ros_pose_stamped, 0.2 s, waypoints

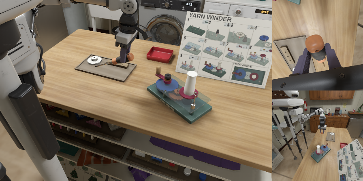R 627 -117 1008, 0 14 -99, -100 -4 0, 32. Base. Camera -60 -451 1470, 71 29 -64, 37 -93 -1
pose: {position: {x: 0.6273, y: -0.1173, z: 1.0083}, orientation: {x: -0.719, y: 0.691, z: 0.051, w: 0.050}}
gripper: {position: 0.0323}
base: {forward: 0.0000, left: 0.0000, turn_left: 0.000}

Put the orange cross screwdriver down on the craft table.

pose: {position: {x: 0.6206, y: -0.0898, z: 0.9598}, orientation: {x: -0.707, y: 0.692, z: 0.108, w: 0.103}}
gripper: {position: 0.0224}
base: {forward: -0.0001, left: -0.0001, turn_left: 0.000}
